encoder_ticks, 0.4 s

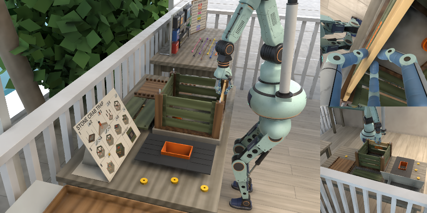R joints -43 13 131 -4 34 48, 235 245 232, -6 1 -100, 100 -3 -6, 19, tips 0 -20 147, 14 9 145, -14 9 146. Torso joints 287. Base. Camera 164 1828 951, 23 -85 -47, -96 -27 3
1559,2195,3533,2002,2431,2590,19,0,-20,147,14,9,145,-14,9,146,287,0,0,2048

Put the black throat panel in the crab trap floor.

1559,2191,3533,2003,2435,2590,23,0,-20,147,17,10,147,-16,10,147,287,0,0,2048
